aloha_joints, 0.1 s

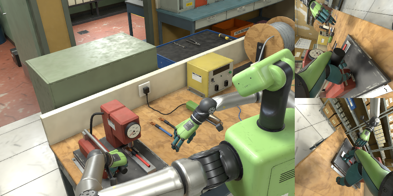R joints 81 22 -89 109 -104 50 157, 441 104 150, 33 9 -94, -25 97 0, 60, tips 15 9 124, 24 84 125, 6 84 125, -10 40 66, -22 39 60. L joints 49 93 -67 109 121 -36 -91, 459 417 115, 45 10 -89, -23 97 0, 22, tips 15 -28 124, 21 -65 125, 4 -66 125, -12 -66 122, -28 -68 109. Camera -529 590 1055, 81 -28 -51, -37 -92 -8
[0.848, 1.622, -1.163, 1.901, 2.105, -0.634, -1.586, 0.23, 0.015, -0.028, 0.124, 0.021, -0.065, 0.125, 0.004, -0.066, 0.125, -0.012, -0.066, 0.122, -0.028, -0.068, 0.109, 1.407, 0.385, -1.546, 1.898, -1.818, 0.868, 2.743, 0.62, 0.015, 0.009, 0.124, 0.024, 0.084, 0.125, 0.006, 0.084, 0.125, -0.010, 0.040, 0.066, -0.022, 0.039, 0.060]

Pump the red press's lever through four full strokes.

[0.837, 1.611, -1.181, 1.880, 2.131, -0.616, -1.639, 0.23, 0.015, -0.028, 0.124, 0.021, -0.065, 0.125, 0.004, -0.065, 0.124, -0.012, -0.066, 0.122, -0.028, -0.067, 0.109, 1.407, 0.381, -1.546, 1.893, -1.817, 0.868, 2.741, 0.62, 0.015, 0.009, 0.124, 0.024, 0.084, 0.125, 0.006, 0.084, 0.126, -0.010, 0.040, 0.066, -0.021, 0.039, 0.060]
